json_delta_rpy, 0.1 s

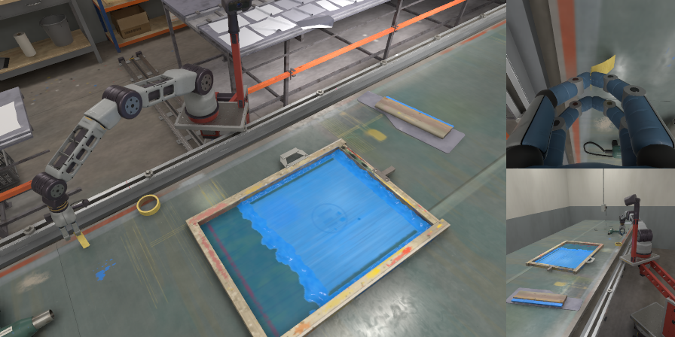R 1018 -339 74, 12 -13 -98, 71 70 -1, 0, tips 18 -4 146, 18 6 146, -18 6 145, -18 -3 146. Base. Camera 1556 472 1097, -66 -12 -74, -12 99 -6

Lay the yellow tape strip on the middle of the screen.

{"arm": {"position": {"x": 2.2, "y": 2.3, "z": 11.2}}}
